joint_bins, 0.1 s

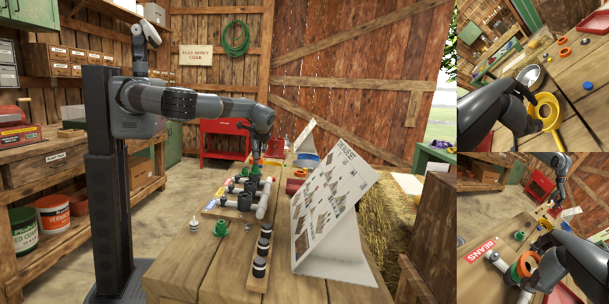R joints 68 66 -67 107 108 -54 -35, 554 -102 132, 0 0 -100, 13 99 0, 51, tips 17 12 124, 27 80 125, 6 80 124, -14 42 57. L joints 23 69 -21 107 60 -63 22, 610 357 129, -1 1 -100, -98 18 1, 16, tips 17 -24 123, 26 -69 124, 6 -44 75, -13 -40 66. Torso joints 664. Base. Camera 412 -1170 431, 2 97 -25, 100 -1 4

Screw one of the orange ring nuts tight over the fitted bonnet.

128 127 128 128 127 129 128 97 128 128 128 128 128 128 128 128 128 128 128 128 128 128 128 128 128 128 128 43 128 128 128 128 128 128 128 128 128 128 128 128 128 128 128 128
